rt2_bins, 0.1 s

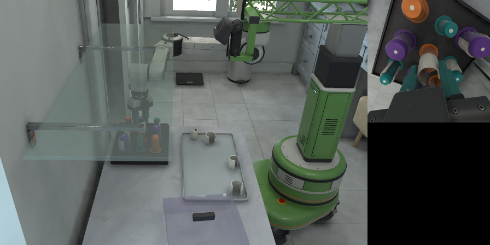R 825 309 128, 0 1 -100, 78 63 0, 36. Base. Camera 678 1599 929, -2 -85 -53, -100 1 3

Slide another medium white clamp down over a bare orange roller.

0 128 128 118 128 128 128 254 128 128 128
